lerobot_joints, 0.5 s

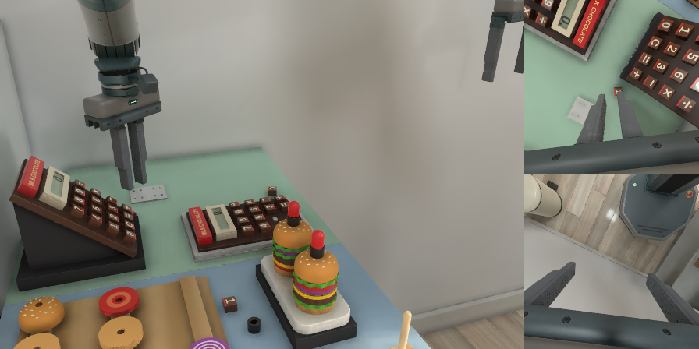R joints 97 -23 144 144 -48 -57 -131, 317 -306 201, 0 0 -100, 0 100 0, 128. L joints 51 65 -82 83 -104 61 -140, 520 544 79, 0 0 -100, -33 94 0, 21. Torso joints 945. Base. Camera -257 807 460, 74 -52 -43, -58 -81 0
{"right_j1.pos": 96.7, "right_j2.pos": -23.4, "right_j3.pos": 143.9, "right_j4.pos": 144.1, "right_j5.pos": -47.7, "right_j6.pos": -57.3, "right_j7.pos": -130.6, "right_grip.pos": 100, "left_j1.pos": 51.0, "left_j2.pos": 65.3, "left_j3.pos": -82.3, "left_j4.pos": 83.4, "left_j5.pos": -103.9, "left_j6.pos": 60.6, "left_j7.pos": -140.0, "left_grip.pos": 16, "t1.pos": 944.8, "forward.pos": 0.0, "left.pos": 0.0, "turn_left.pos": 0.0}

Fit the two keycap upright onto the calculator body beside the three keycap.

{"right_j1.pos": 96.7, "right_j2.pos": -23.4, "right_j3.pos": 143.9, "right_j4.pos": 144.1, "right_j5.pos": -47.7, "right_j6.pos": -57.3, "right_j7.pos": -130.6, "right_grip.pos": 100, "left_j1.pos": 49.4, "left_j2.pos": 63.4, "left_j3.pos": -82.9, "left_j4.pos": 77.7, "left_j5.pos": -102.9, "left_j6.pos": 57.5, "left_j7.pos": -151.0, "left_grip.pos": 16, "t1.pos": 944.8, "forward.pos": -0.1, "left.pos": 0.0, "turn_left.pos": 0.0}
